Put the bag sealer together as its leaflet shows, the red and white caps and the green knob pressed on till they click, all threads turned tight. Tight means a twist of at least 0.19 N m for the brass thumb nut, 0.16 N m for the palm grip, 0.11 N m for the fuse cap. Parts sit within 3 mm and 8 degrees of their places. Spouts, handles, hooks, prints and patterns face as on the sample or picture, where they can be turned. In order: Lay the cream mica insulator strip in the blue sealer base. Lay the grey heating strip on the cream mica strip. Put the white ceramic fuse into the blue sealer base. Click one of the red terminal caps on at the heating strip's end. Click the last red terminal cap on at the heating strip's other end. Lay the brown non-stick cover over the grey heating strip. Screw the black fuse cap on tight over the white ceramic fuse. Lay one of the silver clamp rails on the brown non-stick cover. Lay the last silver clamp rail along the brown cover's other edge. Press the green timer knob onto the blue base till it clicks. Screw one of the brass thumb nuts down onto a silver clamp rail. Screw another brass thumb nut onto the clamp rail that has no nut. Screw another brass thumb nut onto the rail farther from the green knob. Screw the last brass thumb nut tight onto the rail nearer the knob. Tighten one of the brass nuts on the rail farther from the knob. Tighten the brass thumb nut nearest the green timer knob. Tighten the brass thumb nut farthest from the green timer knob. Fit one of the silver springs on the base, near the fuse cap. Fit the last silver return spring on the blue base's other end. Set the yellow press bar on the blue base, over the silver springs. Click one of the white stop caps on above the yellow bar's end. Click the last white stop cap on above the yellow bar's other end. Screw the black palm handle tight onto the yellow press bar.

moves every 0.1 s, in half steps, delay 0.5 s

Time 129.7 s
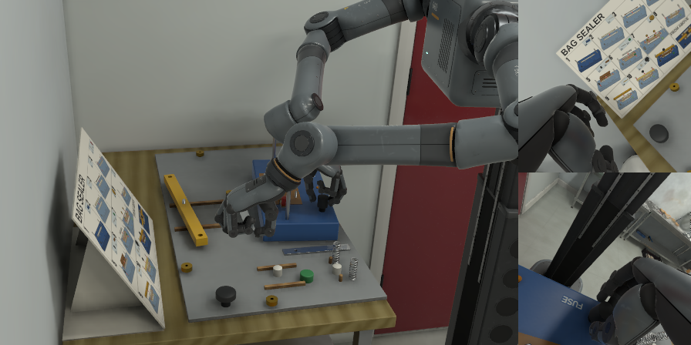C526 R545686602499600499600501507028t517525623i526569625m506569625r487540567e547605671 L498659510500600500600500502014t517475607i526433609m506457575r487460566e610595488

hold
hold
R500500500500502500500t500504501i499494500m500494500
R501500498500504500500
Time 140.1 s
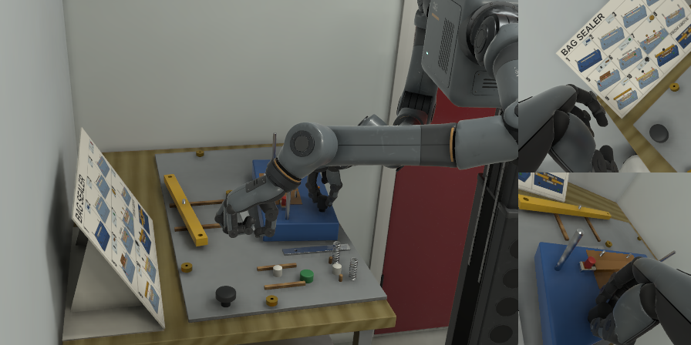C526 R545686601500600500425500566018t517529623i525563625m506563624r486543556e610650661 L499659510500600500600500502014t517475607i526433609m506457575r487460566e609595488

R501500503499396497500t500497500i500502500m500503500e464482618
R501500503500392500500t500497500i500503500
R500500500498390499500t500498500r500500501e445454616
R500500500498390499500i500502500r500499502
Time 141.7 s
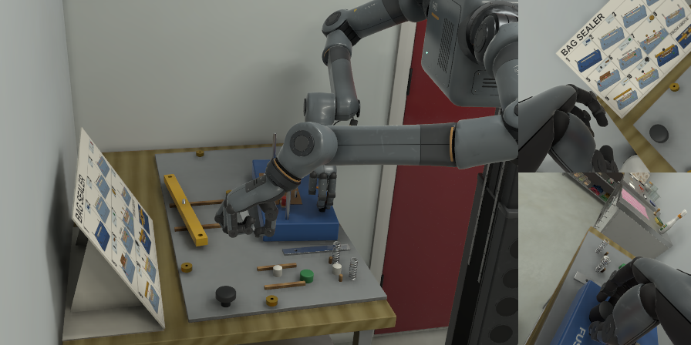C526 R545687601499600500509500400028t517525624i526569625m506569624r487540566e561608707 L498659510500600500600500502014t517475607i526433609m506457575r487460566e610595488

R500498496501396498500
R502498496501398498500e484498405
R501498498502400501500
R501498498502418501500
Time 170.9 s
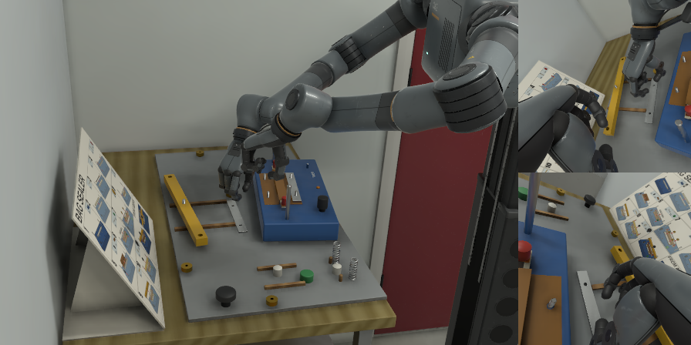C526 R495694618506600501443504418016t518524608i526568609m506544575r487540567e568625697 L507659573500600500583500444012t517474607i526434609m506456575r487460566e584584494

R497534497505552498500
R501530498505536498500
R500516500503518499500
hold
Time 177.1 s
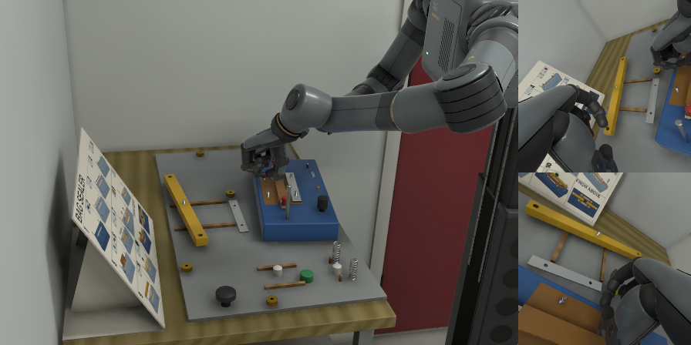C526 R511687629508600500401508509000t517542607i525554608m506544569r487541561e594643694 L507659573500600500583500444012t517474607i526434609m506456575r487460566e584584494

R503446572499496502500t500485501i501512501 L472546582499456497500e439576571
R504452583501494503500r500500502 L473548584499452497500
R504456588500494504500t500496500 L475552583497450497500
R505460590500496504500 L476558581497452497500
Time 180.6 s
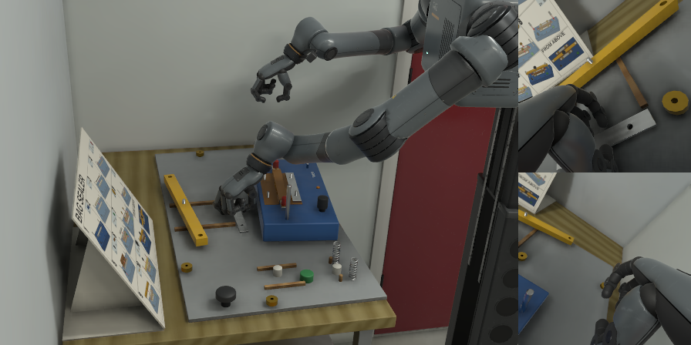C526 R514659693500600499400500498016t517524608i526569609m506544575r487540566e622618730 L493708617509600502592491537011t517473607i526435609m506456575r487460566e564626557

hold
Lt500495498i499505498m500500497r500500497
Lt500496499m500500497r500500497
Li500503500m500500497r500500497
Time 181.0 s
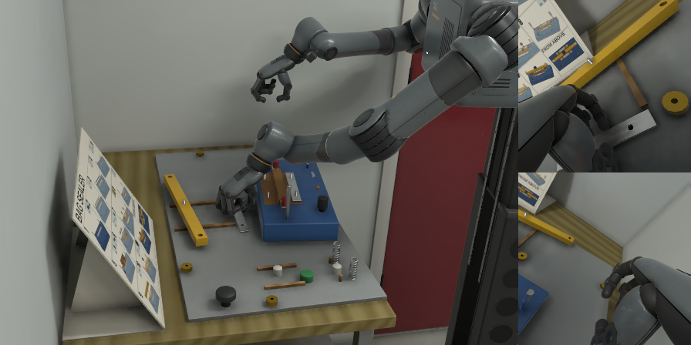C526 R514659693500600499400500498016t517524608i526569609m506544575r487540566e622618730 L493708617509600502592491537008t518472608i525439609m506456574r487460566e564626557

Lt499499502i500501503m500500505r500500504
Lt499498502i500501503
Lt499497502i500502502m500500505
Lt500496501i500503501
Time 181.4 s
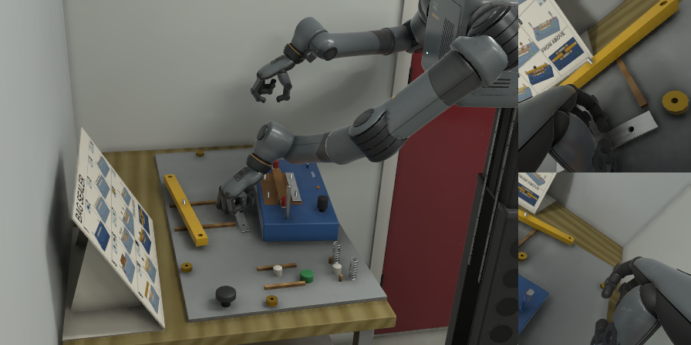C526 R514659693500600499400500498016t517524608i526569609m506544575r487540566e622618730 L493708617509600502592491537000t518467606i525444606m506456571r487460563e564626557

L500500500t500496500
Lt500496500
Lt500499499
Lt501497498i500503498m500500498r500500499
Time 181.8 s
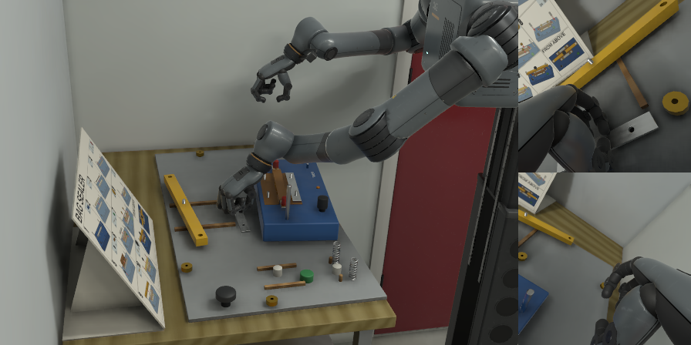C526 R514659693500600499400500498016t517524608i526569609m506544575r487540566e622618730 L493708617508600502592491537000t517464607i525447608m506456574r487460566e564626557

Lt501495497i500506497m500500497r500500497
Lt501494497
Lt501498499i500501499
L499498497499500502500t500509501i501489501m500500501r500500501
L499496497t501517500i502478501m500500503r500500503
L497496497501500503500t501518500i502478501
Lt500514501
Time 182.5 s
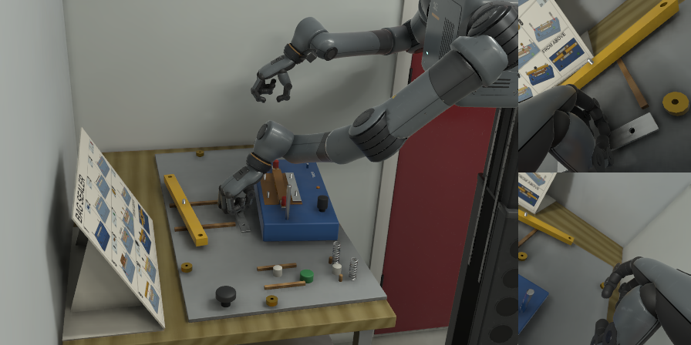C526 R514659693500600499400500498016t517524608i526569609m506544575r487540566e622618730 L493708617509600502592491537000t517460607i524450608m506456573r487460565e564626557

L497498497499500502500t500508501
hold
L497500497499500502500t500502500
hold
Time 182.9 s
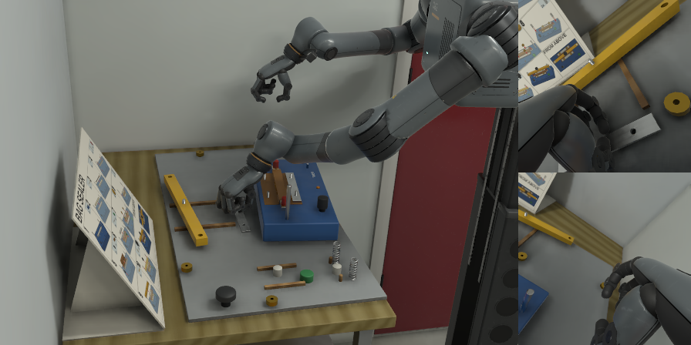C526 R514659693500600499400500498016t517524608i526569609m506544575r487540566e622618730 L493707617508600501593492537002t517467607i525441609m506456573r487460565e564626557

L499500497499500502500
L499500497500500504500
L499500497
L499500497
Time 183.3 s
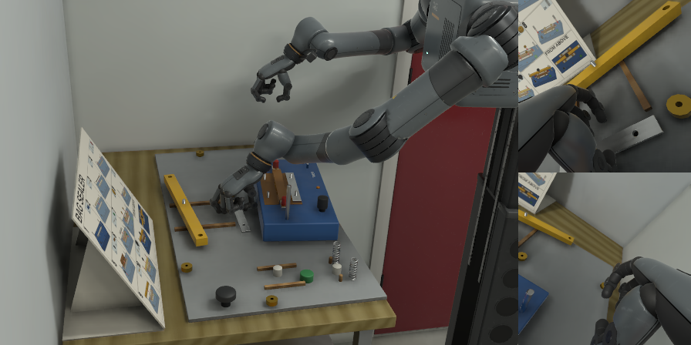C526 R514659693500600499400500498016t517524608i526569609m506544575r487540566e622618730 L492707617506600502593494537024t518481608i526426609m506456575r487460566e564626556

hold
hold
hold
hold
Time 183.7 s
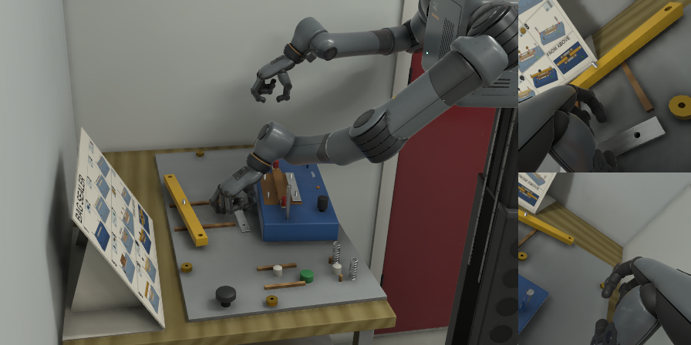C526 R514659693500600499400500498016t517524608i526569609m506544575r487540566e622618730 L491707616504600501593496537024t518482608i526426609m506456575r487460566e564626555

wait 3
L504500502
L505502502
L504506502
L502508501
hold
hold
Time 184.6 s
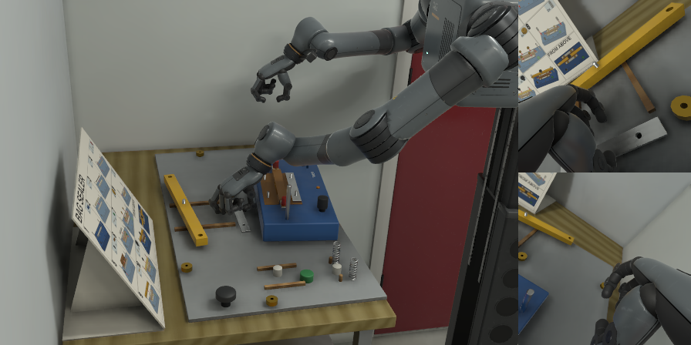C526 R514659693500600499400500498016t517524608i526569609m506544575r487540566e622618730 L491707616504600501593496537024t518482608i526426609m506456575r487460566e564626555

L500500500
hold
L500500500499498502500
L496500498
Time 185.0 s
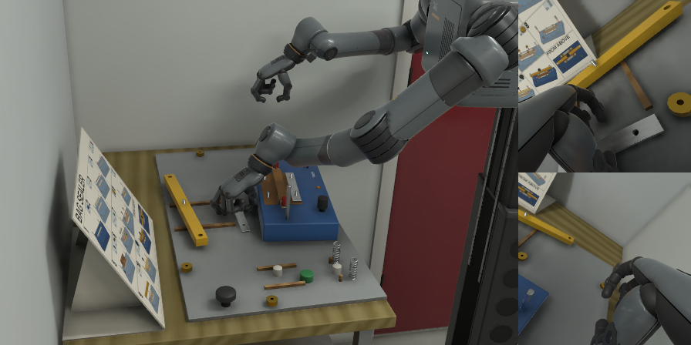C526 R514659693500600499400500498016t517524608i526569609m506544575r487540566e622618730 L492708616504600501593496537024t518482608i526426609m506456575r487460566e564627556

L492500499499500502500
L488500497
L490500498499500502500
L495500498
L498500499499500502500t500499499
hold
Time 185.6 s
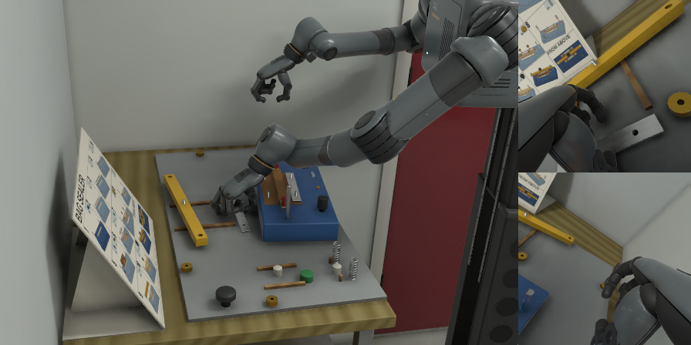C526 R514659693500600499400500498016t517524608i526569609m506544575r487540566e622618730 L492708616503600501592497538024t518482608i526426609m506456575r487460566e564627556

hold
hold
L503500499t500497500i500503500
L505502498t500495501i500505500
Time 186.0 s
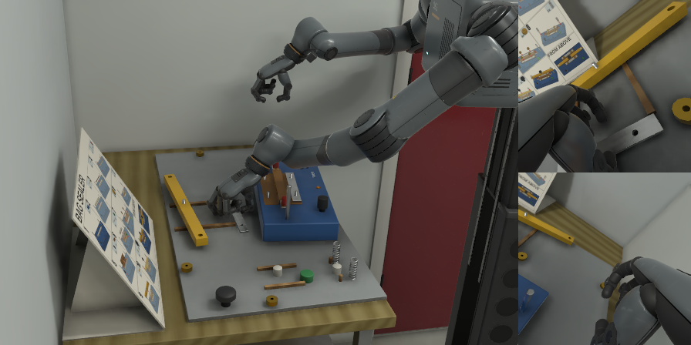C526 R514659693500600499400500498016t517524608i526569609m506544575r487540566e622618730 L490708616502600500593498538025t517482608i526426609m506456575r487460566e564627557

L507500499502498501500i500505500
L507500499t500501500i500505500
L505500498t500503500i500505500
L505500498i500505500
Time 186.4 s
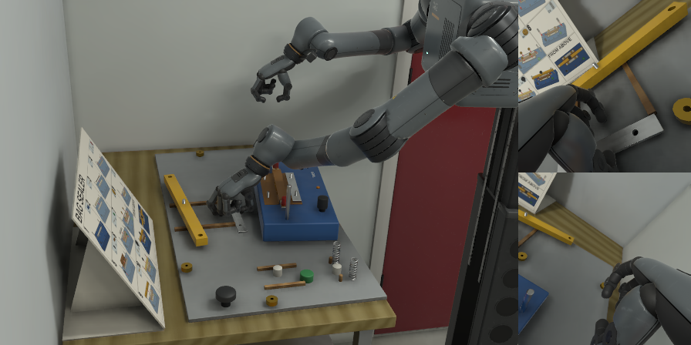C526 R514659693500600499400500498016t517524608i526569609m506544575r487540566e622618730 L490708616501600500593499538024t518481607i526426609m506456575r487460566e564627557

L507500499i500505500
L507498499i500505500
L505498498499500502500i500505500
Li500505500
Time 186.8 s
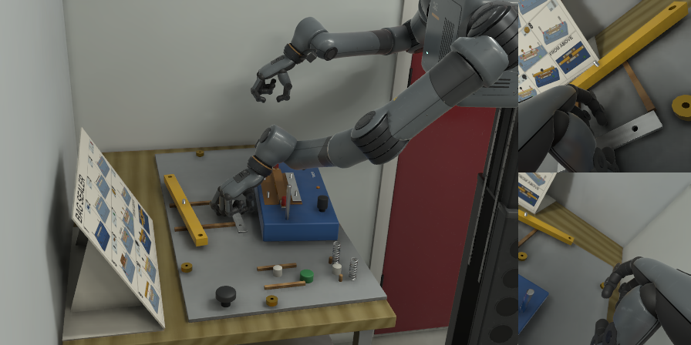C526 R514659693500600499400500498016t517524608i526569609m506544575r487540566e622618730 L491708615501600501592499538017t518477608i526431609m506456575r487460566e565627556

Lt500498499i500501499
Lt500496499i500502498m500500498r500500499
Lt500494499i500503498m500500497r500500497
Lt500494499i500504498
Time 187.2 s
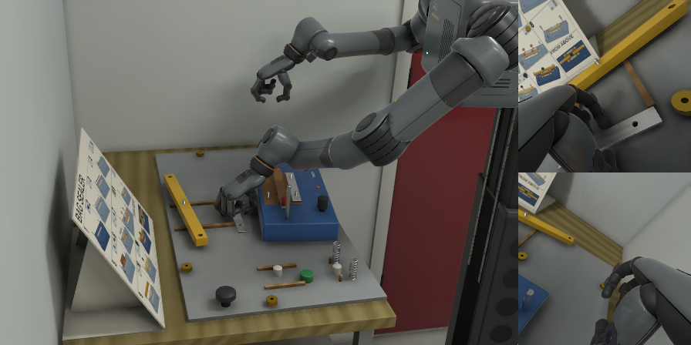C526 R514659693500600499400500498016t517524608i526569609m506544575r487540566e622618730 L492708615501600501592499538017t517481608i525438609m506456575r487460566e565628555

L500500500t500495499i500505498m500500497r500500497
Lt500495499i499506498m500500497r500500497
Lt500497499i500505498m500500498r500500498
Lt500500499i500502499m500500501r500500501
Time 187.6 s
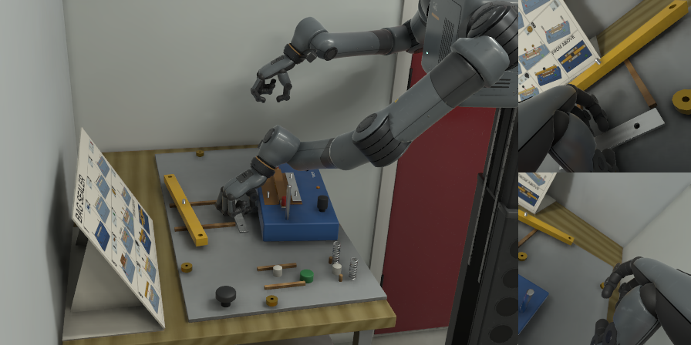C526 R514659693500600499400500498016t517524608i526569609m506544575r487540566e622618730 L492708615500600501592500538014t518479607i525441608m506456575r487460566e565628555

L500504500t500502499i500500499m500500502
Lt500503499i500499499
Lt500502500
Li500496500m500500501r500500501
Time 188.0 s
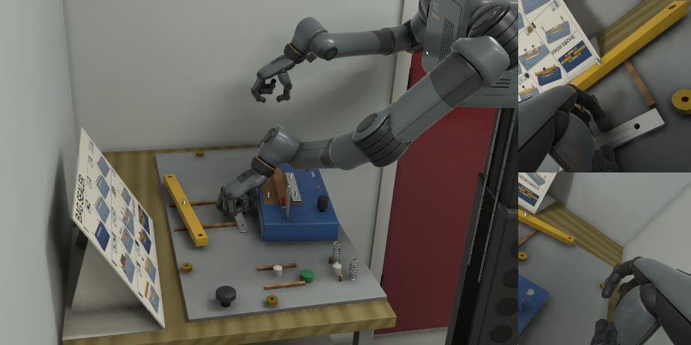C526 R514659693500600499400500498016t517524608i526569609m506544575r487540566e622618730 L492708615500600501592500538009t518474608i525441609m506456570r487460562e565628555

Lt500498501i501495501m500500502r500500502
Lt500497500m500500502r500500502
L500502500t499496500i500497501m500500502r500500502
hold
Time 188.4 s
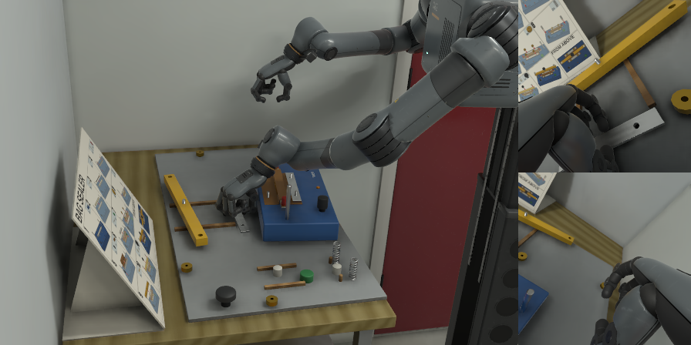C526 R514659693500600499400500498016t517524608i526569609m506544575r487540566e622618730 L492708615500600501592500538011t518476607i525441608m506456572r487460563e565628555

Lt500498500
hold
hold
hold
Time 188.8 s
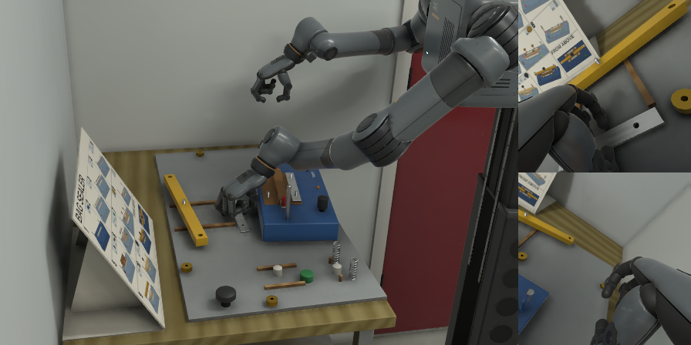C526 R514659693500600499400500498016t517524608i526569609m506544575r487540566e622618730 L492708615500600501592500538012t518475608i525437608m506456573r487460565e565628555

hold
L499502497t500499500
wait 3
Lt499500500i500505500r500500501
Lt500501500
Li500505500
Lt500499500i500501500
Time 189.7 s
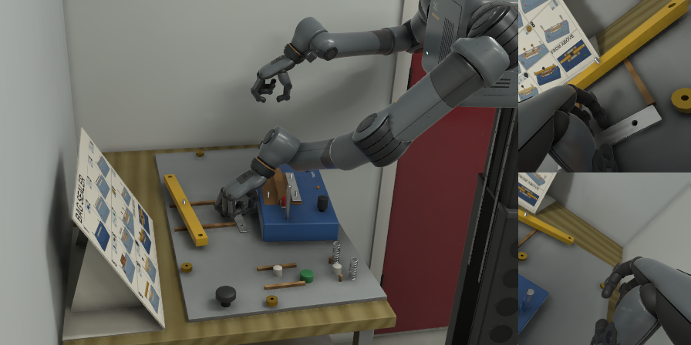C526 R514659693500600499400500498016t517524608i526569609m506544575r487540566e622618730 L492709615500600501592500538010t517473607i526435609m506456574r487460566e565628555

Lt500496499i500502499r500500499
Lt501495499i500503498m500500497r500500497
hold
Li500504498m500500497r500500497
Lt500496499m500500497r500500497
Lm500500497
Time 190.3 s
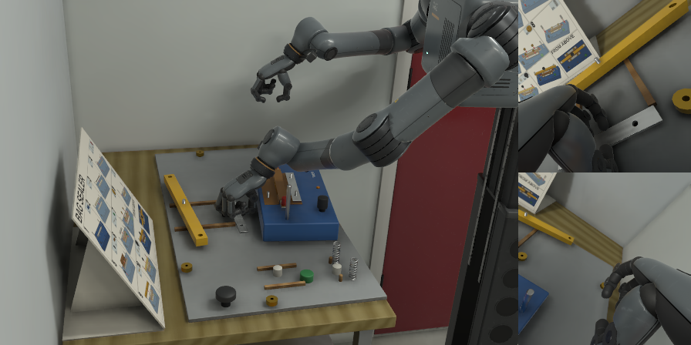C526 R514659693500600499400500498016t517524608i526569609m506544575r487540566e622618730 L492709615500600501592500538009t517473608i525439609m506456574r487460567e565628555

hold
Lm500500498r500499498
hold
L498500499
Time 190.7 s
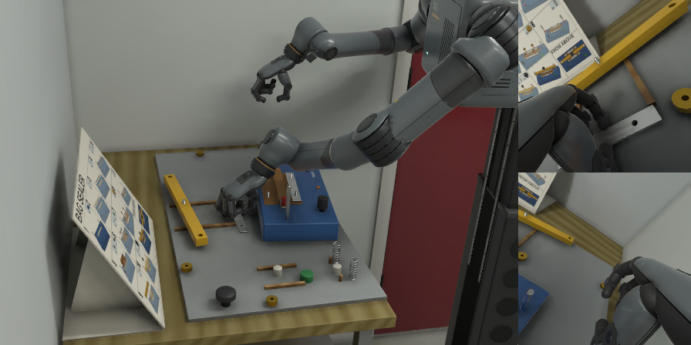C526 R514659693500600499400500498016t517524608i526569609m506544575r487540566e622618730 L492709615500600501592500538008t517472607i525439609m506456571r487460564e565628555

L498496499
L500492500
L500488500
L500486500t501495498i500505498m500500499
L498484499t501494498m500500498r500499499
L498486499t501493498i499506498r500499498
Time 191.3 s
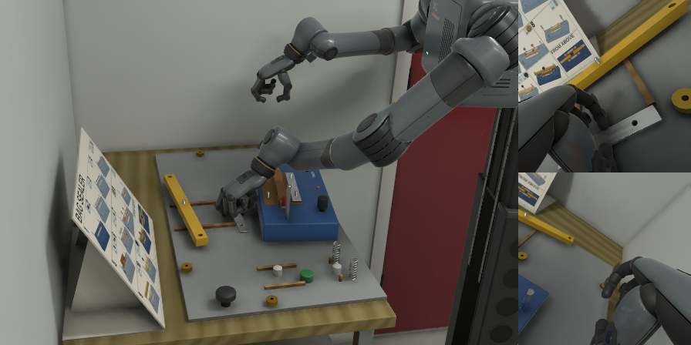C526 R514659693500600499400500498016t517524608i526569609m506544575r487540566e622618730 L492708615500600501592500538007t517471607i525439609m506456568r487459560e565628555

Li499507497m500500498r500499498
hold
Lm500499498r500499498
hold
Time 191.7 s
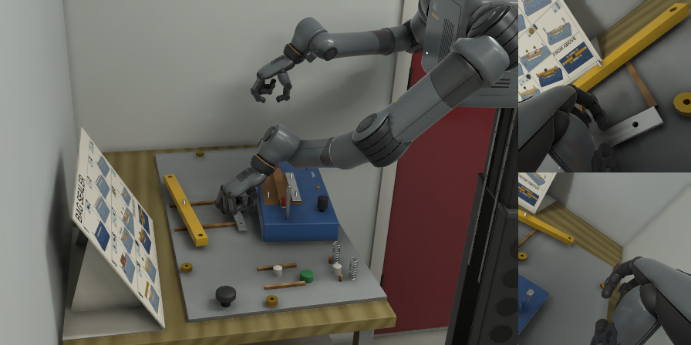C526 R514659693500600499400500498016t517524608i526569609m506544575r487540566e622618730 L492706615500600501592500538007t517471608i525439609m506456568r487459560e565627554

hold
hold
hold
hold
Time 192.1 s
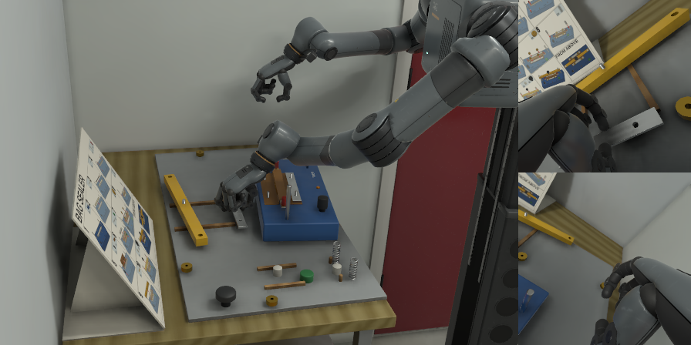C526 R514659693500600499400500498016t517524608i526569609m506544575r487540566e622618730 L492705615500600501592500538007t516471608i525439609m506456565r487458558e565627553

L501486503e494492495
L501472503e490488489
L505452504501502498500
L514436508501504498500
L532438526498508499500
L550450540498510499500
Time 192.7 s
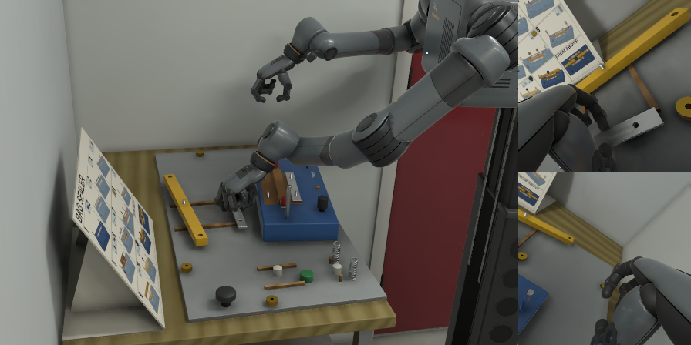C526 R514659693500600499400500498016t517524608i526569609m506544575r487540566e622618730 L492705615500600501592500538008t516471608i525440609m506455564r486457557e565627553

L562464552501512498500e500500504
L564480553501512498500e501504512
L551496543499508497500e503508517
L535508529499506497500e504508515
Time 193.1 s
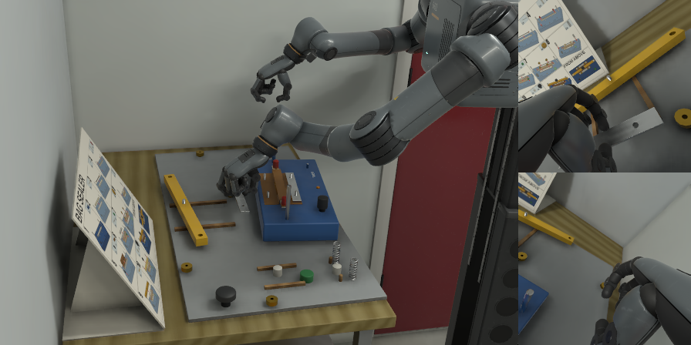C526 R514659693500600499400500498016t517524608i526569609m506544575r487540566e622618730 L494693617501600501593499536008t516471608i525440609m506455564r486457557e563624549

L518508515
hold
hold
hold
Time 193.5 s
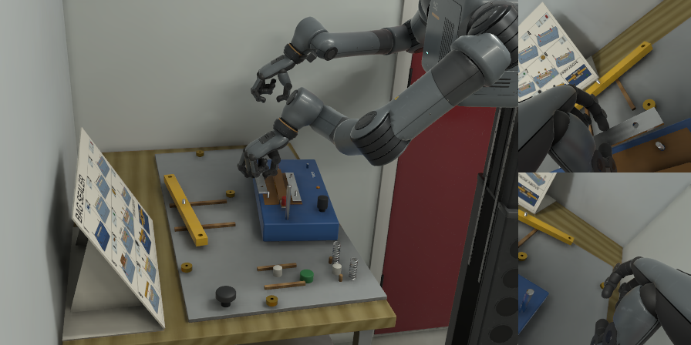C526 R514659693500600499400500498016t517524608i526569609m506544575r487540566e622618730 L507686627501600501596498528008t516471608i525440609m506455564r486457557e563625549

L499508497503500499500
L498516495503502499500
L500516496
L501510498
L500506500
